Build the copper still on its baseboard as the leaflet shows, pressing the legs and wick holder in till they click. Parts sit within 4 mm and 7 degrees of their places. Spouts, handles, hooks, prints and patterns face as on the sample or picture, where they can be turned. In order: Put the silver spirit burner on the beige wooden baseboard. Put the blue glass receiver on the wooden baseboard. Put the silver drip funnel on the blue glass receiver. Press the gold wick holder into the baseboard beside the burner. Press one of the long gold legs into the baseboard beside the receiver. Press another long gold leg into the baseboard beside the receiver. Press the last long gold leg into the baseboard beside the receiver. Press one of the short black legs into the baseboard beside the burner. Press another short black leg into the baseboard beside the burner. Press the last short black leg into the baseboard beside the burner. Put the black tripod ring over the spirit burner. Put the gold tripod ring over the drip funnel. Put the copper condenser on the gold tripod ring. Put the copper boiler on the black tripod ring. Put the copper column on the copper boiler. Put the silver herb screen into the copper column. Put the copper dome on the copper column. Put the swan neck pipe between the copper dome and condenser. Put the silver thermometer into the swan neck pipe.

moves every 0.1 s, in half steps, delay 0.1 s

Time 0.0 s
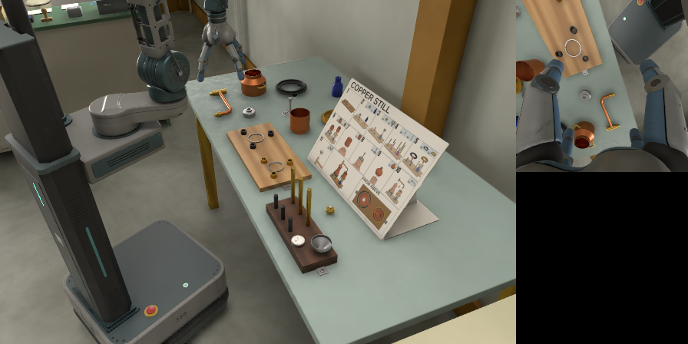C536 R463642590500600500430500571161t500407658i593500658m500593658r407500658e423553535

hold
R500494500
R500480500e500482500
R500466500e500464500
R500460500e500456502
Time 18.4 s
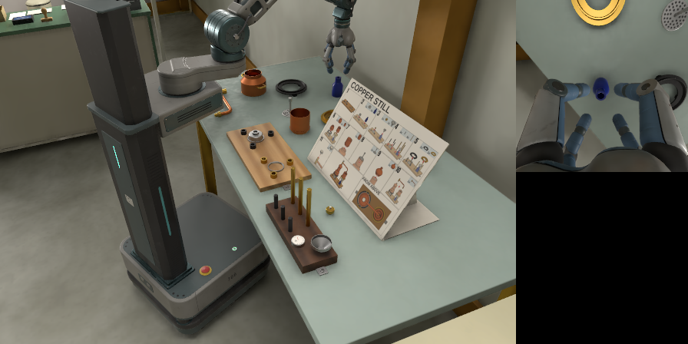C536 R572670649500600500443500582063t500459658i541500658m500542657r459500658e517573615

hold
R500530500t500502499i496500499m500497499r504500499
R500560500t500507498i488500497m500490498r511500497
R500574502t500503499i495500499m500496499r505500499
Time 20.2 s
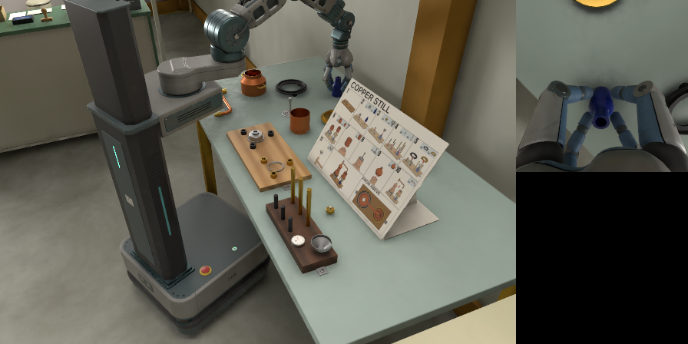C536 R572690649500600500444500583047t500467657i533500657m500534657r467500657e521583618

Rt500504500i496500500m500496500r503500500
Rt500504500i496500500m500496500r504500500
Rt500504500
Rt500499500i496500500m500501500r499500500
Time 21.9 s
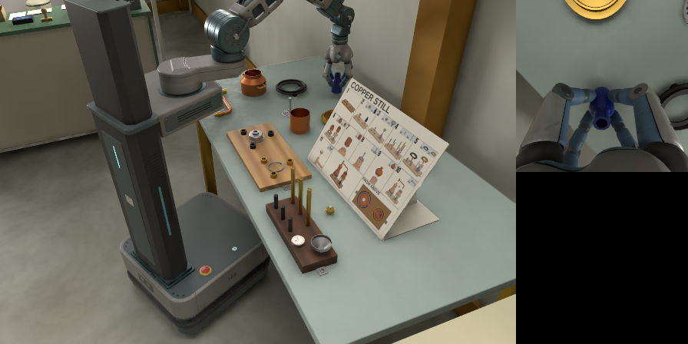C536 R569682644501600500444500583036t500473656i526500656m500528657r471500656e518575614

R454460414
R454464412500502502500
R452466413
R452466411
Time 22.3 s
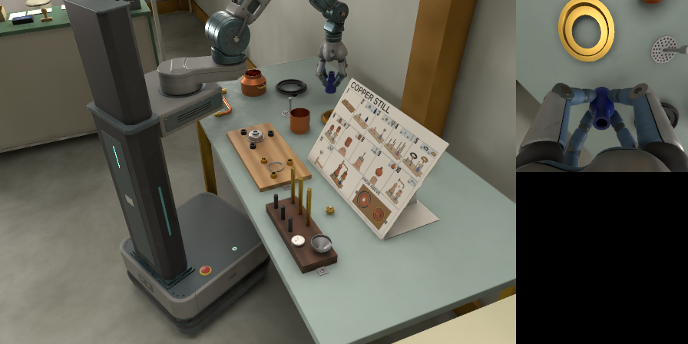C536 R559674625501600501445500583036t500473656i526500656m500528657r471500656e511561600

R452466411498502500500
R454466414
R456468420
R459472426
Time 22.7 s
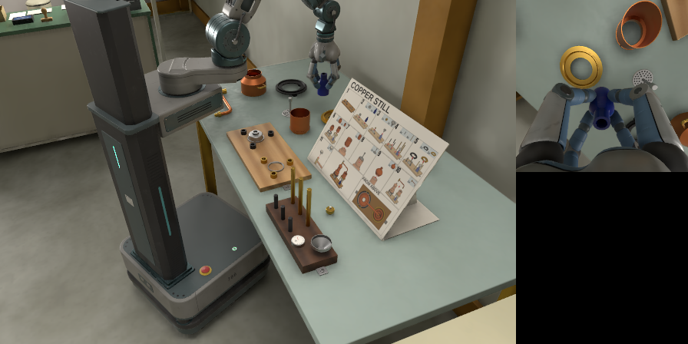C536 R549667607501600500446500584036t500473656i526500656m500528657r471500656e500552587

R467476440
R477482454
R488490474
hold
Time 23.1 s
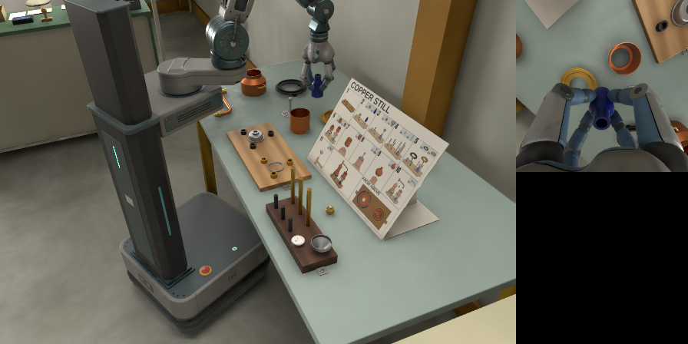C536 R544663597501600500445500584036t500473656i526500656m500528657r471500656e494548580

hold
hold
R500500500500502500500
B499500499
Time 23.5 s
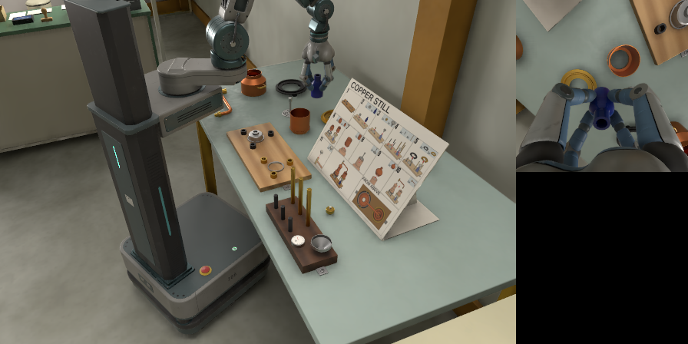C536 R544663597501600500446500584036t500473656i526500656m500528657r471500656e494548580

B492500491
B478500476
R497496495 B463501459
R496496493 B452502445
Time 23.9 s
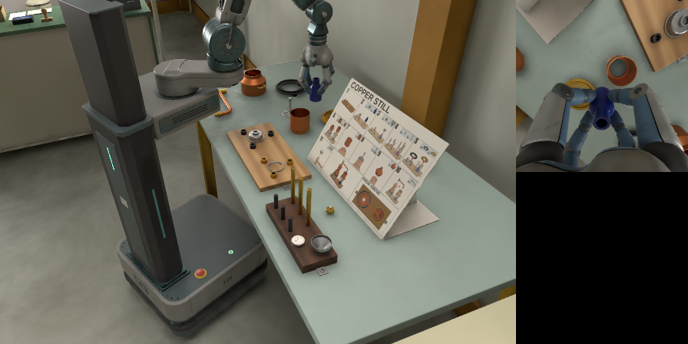C536 R539663583501600500452501588036t500473656i526500656m500528657r471500656e488548569

B447503439
B445503439
R500498500 B448503444
B457502454
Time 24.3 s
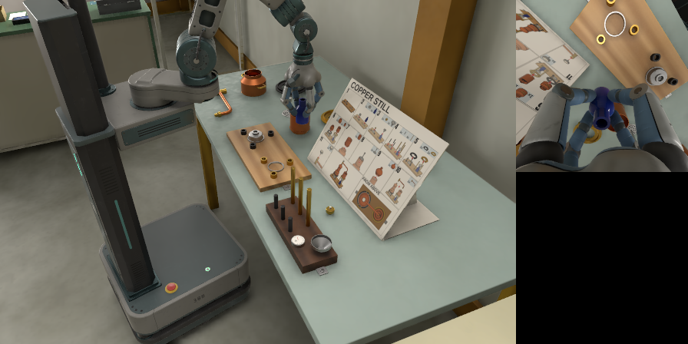C536 R522663544501600500469500595036t500473656i526500656m500528657r471500656e470548541

B469501467
R503502505m499477489 B484501484
R501502506m499477489
R503502505m499477489
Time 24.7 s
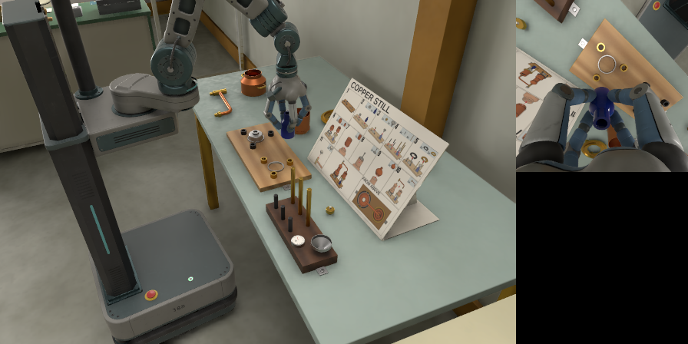C536 R514663532501600500475500597036t500473656i526500656m500528657r471500656e462548531

Rm499477489
Rm499477489
Rm499477489
Rm499477489
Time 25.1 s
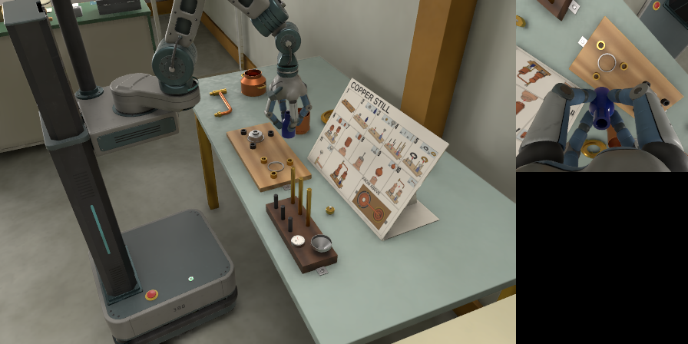C536 R515663532501600500475500597036t500473656i526500656m500528657r471500656e462548532

Rm498477489
Rm498477489
Rm498477489
Rm498477489
R495504497m498477489 B500500500
R481522482m498477489
R467542465m498477489
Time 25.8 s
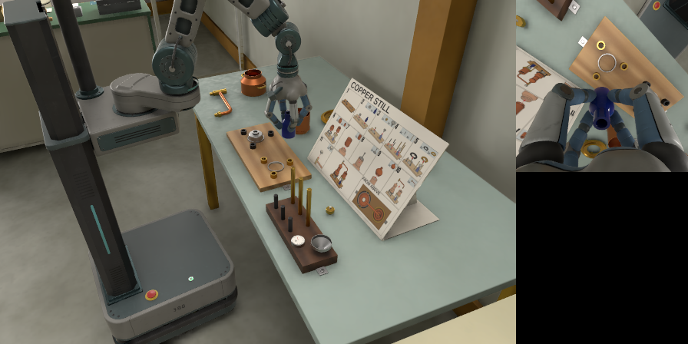C536 R514664532501600500475500597036t500473656i526500656m500528657r471500656e462548531

R456556455m498477489
R456560455m498477489
R468558469m498477489
R483548481m498477489
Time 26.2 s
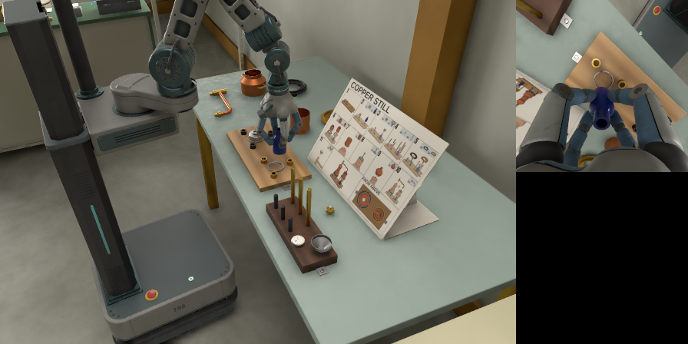C536 R505676523501600500475500597036t500473656i526500656m500528657r471500656e466551525

R494528493m498477489
Rm498477489
R498498500m498477489
Rm498477489
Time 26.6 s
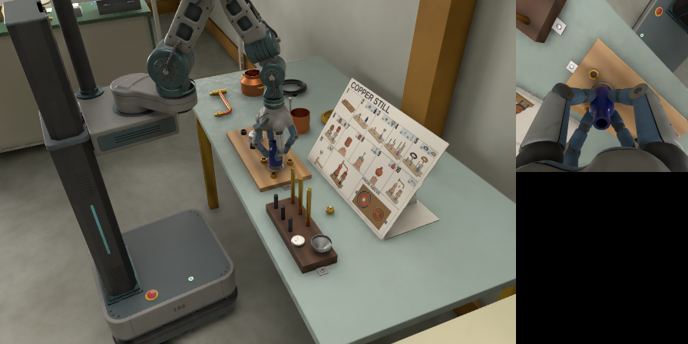C536 R504681521501600500475500597036t500473656i526500656m500528657r471500656e469553525

Rm498477489
Rt500513495m498477489
R500506500m498477489
R500516500m498477489
R501520498m498477489
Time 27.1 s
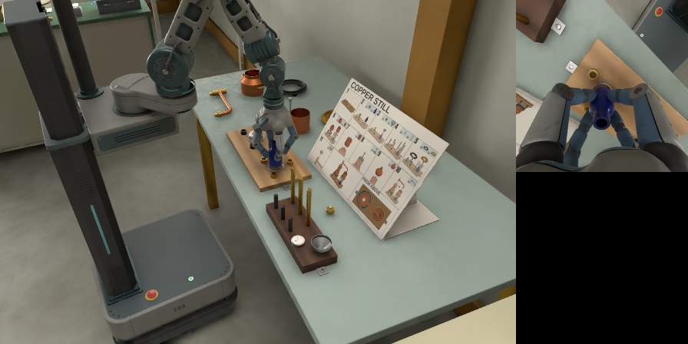C536 R504683521501600500475500597036t500473657i526500656m500528657r471500656e470554525

R500518500m498477489
R500512500m498477489
Rm498477489
Rm498477489
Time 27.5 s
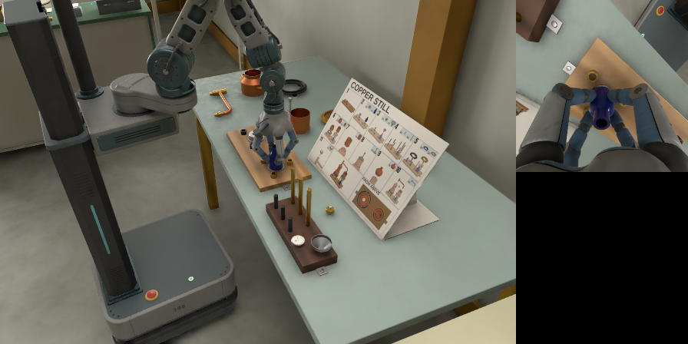C536 R504686521501600500475500597036t500473657i526500656m500528657r471500656e473555524

Rm498477489
Ri480500490m498478490r522500490
Rt500506498i490500496m499489496r511500496
Rt500499500i501500500m500501500r499500500
Rt500498500i502500500m500502500r498500500
Rt500496500i504500500m500504500r496500500
Rt500492500i509500500m500508500r492500500
Rt500491500i509500500m500508500r491500500
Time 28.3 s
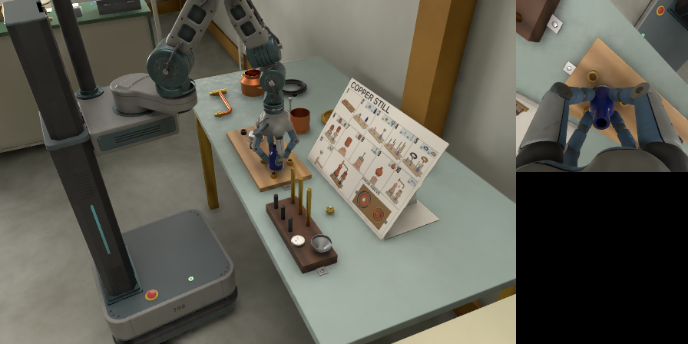C536 R504686521501600500475500597045t500468657i531500657m500532657r467500657e473555524

Rt500494500m500505500r495500500
hold
Ri501500501r501500501
hold
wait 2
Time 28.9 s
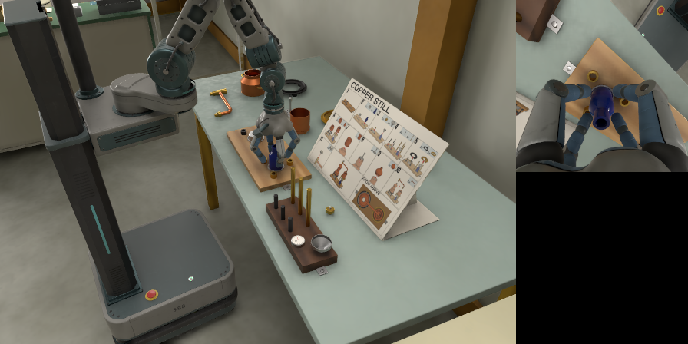C536 R504686521501600500475500597056t500462657i538500658m500537657r462500658e473555524

R500496500t500498501i502500500m500502501r498500500
R500470500t500496501i504500500m500505501r495500500
R500440498
R502416493500502500500t500497500
R510408481500508502500
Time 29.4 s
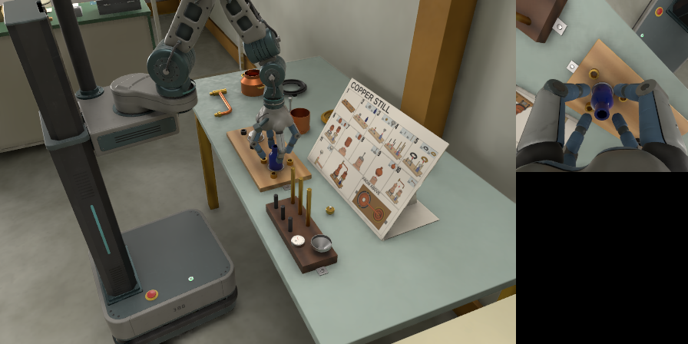C536 R504677521501600500475500597063t500459658i541500658m500541658r458500658e463550525

R526420455500518502500
R542440428500526502500
R551460414500530502500
R553470407500532500500
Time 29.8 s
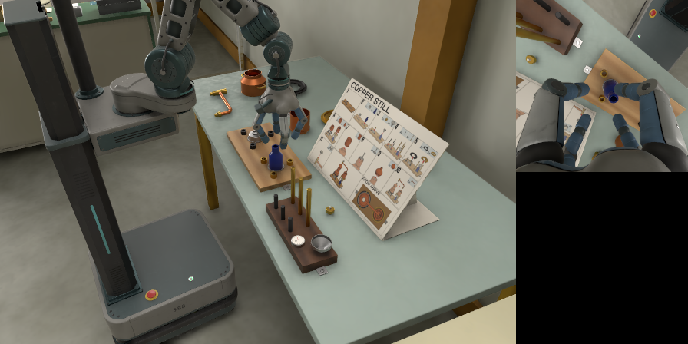C536 R510661510500600500489500599065t500458658i542500658m500542658r458500658e459548520

R551476405500532500500
R549480404500532500500
R542482403500532500500
R536480401500530498500
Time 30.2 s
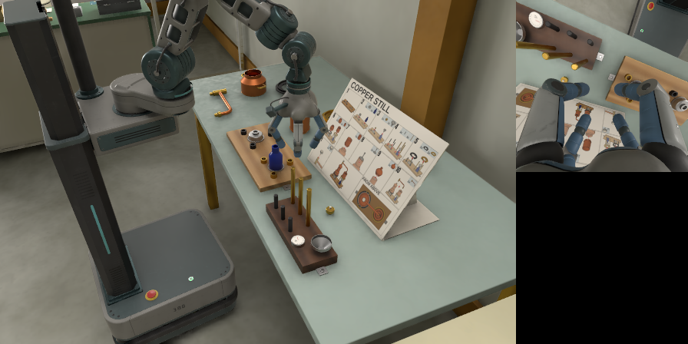C536 R521656490500600501513499599065t500458658i542500658m500542658r458500658e466553511

R528478396500530498500
R522480396498532500500
R516480395498532500500
R509480395500530498500
